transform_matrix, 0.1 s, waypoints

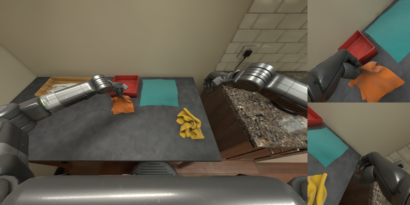R 455 -288 203, 14 2 -99, 98 13 14, 22, tips 15 29 124, 21 65 125, 4 65 125, -13 65 122, -28 67 109. L 520 217 72, 0 0 -100, -100 9 0, 0, tips 14 -40 124, 21 -52 126, 2 -49 126, -13 -47 121, -28 -49 109. Base. Head 0 53. Camera 68 -1 593, 60 0 -80, 0 -100 0
right matrix: -0.129 0.982 0.139 0.455 0.992 0.128 0.018 -0.288 0.000 0.140 -0.990 0.203; gripper: 0.022; thumb: 0.015 0.029 0.124; index: 0.021 0.065 0.125; middle: 0.004 0.065 0.125; ring: -0.013 0.065 0.122; little: -0.028 0.067 0.109
left matrix: -0.089 -0.996 -0.005 0.520 -0.996 0.089 0.001 0.217 0.000 0.005 -1.000 0.072; gripper: 0.000; thumb: 0.014 -0.040 0.124; index: 0.021 -0.052 0.126; middle: 0.002 -0.049 0.126; ring: -0.013 -0.047 0.121; little: -0.028 -0.049 0.109
base: 0.000 0.000 0.000
head: 0.000 0.918

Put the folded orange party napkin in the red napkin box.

right index: 0.021 0.066 0.125; middle: 0.003 0.065 0.125
left matrix: -0.071 -0.997 -0.005 0.531 -0.997 0.071 0.000 0.216 0.000 0.005 -1.000 0.086; thumb: 0.019 -0.073 0.106; index: 0.019 -0.031 0.116; middle: 0.005 -0.039 0.120
